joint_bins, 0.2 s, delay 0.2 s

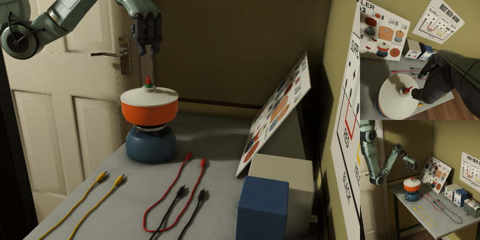R joints -25 2 132 -33 -109 40, 488 87 308, 0 0 -100, 84 -54 0, 18, tips 20 30 148, 20 82 150, 8 52 89, -14 49 79. Torso joints 818. Base. Camera 900 -730 485, -34 86 -38, 93 36 -1

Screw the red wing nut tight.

141 133 138 143 125 100 74 128 125 128 128 131 128 128 128 128 128 128 128 128 128 128 128
